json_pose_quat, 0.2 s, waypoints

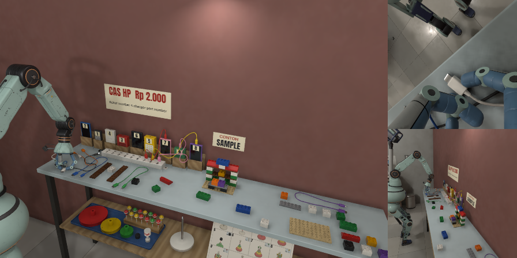R 340 -88 11, -40 -4 -92, 91 9 -40, 31, tips 0 28 100, 19 11 132, -19 10 133. Base. Camera -825 -953 829, 91 13 -39, 15 -99 4
{"arm": {"position": [0.340, -0.088, 0.011], "rotation": [0.137, -0.658, -0.725, 0.151], "gripper": 0.031, "thumb": [0.000, 0.028, 0.100], "index": [0.019, 0.011, 0.132], "middle": [-0.019, 0.010, 0.133]}, "base": [0.000, 0.000, 0.000]}

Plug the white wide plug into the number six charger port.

{"arm": {"position": [0.340, -0.088, 0.003], "rotation": [0.136, -0.655, -0.728, 0.151], "gripper": 0.030, "thumb": [0.000, 0.028, 0.101], "middle": [-0.018, 0.010, 0.133]}}
